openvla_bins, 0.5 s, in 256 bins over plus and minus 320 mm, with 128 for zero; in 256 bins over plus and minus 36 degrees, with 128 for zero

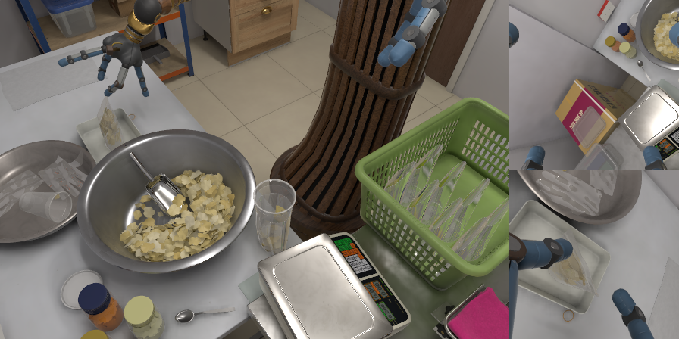R -492 -283 1309, -60 71 37, -46 -68 58, 71, tips 0 -45 179, 146 0 157, 0 45 179, -146 0 157. L 132 -210 532, -67 66 32, -35 -67 65, 195, tips 0 110 179, 110 0 179, 0 -110 179, -110 0 179. Camera 1838, 0 -64 -76

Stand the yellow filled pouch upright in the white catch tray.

147 110 121 128 128 128 93 128 128 128 128 128 128 128 128 128 128 128 128 128 128 128 128 128 128 255 128 128 128 128 128 128 128 128 128 128 128 128
